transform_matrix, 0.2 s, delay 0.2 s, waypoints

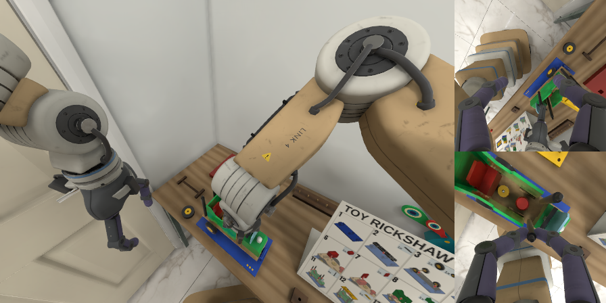R 290 -76 931, 20 -8 -98, -26 -97 3, 5, tips 0 -10 144, 0 12 145. L 269 153 1096, 0 -1 -100, 100 -8 1, 65, tips 0 42 146, 0 -40 147. Base. Head -7 41. Camera 102 -9 1414, 75 -9 -66, -12 -99 0
right matrix: 0.945 -0.257 0.202 0.290 -0.245 -0.966 -0.083 -0.076 0.216 0.029 -0.976 0.931; gripper: 0.005; thumb: 0.000 -0.010 0.144; index: 0.000 0.012 0.145
left matrix: 0.084 0.996 0.005 0.269 0.996 -0.084 -0.009 0.153 -0.008 0.005 -1.000 1.096; gripper: 0.065; thumb: 0.000 0.042 0.146; index: 0.000 -0.040 0.147
base: 0.000 0.000 0.000
head: -0.125 0.715

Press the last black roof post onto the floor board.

right matrix: 0.945 -0.257 0.204 0.290 -0.247 -0.966 -0.075 -0.076 0.216 0.021 -0.976 0.931; gripper: 0.012; thumb: 0.000 -0.014 0.145; index: 0.000 0.017 0.146
left matrix: 0.083 0.997 0.005 0.269 0.997 -0.083 -0.011 0.153 -0.010 0.006 -1.000 1.096; index: 0.000 -0.041 0.147
base: 0.000 0.000 -0.001
head: -0.143 0.717
